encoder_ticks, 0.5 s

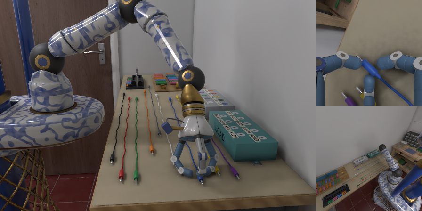R joints -1 56 -41 94 6 25 -115, 507 -365 858, -1 -54 -84, 1 84 -54, 27, tips 0 -22 133, 19 11 132, -19 11 133. Torso joints 538. Base. Camera 366 -891 1215, 8 95 -31, 100 -8 0
2034,2685,1579,3116,2112,2335,738,27,0,-22,133,19,11,132,-19,11,133,538,0,0,2048

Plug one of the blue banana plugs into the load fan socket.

2036,2696,1583,3109,2113,2333,742,19,0,-17,132,15,8,132,-15,9,132,538,0,0,2048
